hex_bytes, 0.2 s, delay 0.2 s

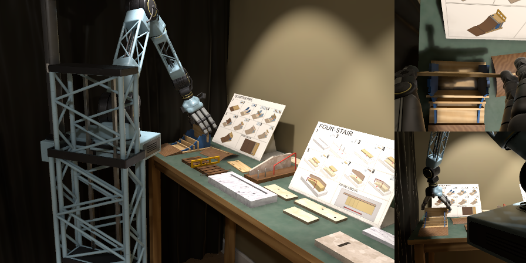R 23 543 2262, 38 91 19, 50 -3 -87, 152, tips 0 -92 176, 30 104 172, 0 89 178, -30 104 172. Camera 1505, 0 25 97, 100 -1 0

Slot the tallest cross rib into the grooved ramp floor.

7E97FF8358008008000F5800800800800800800800800800800800800
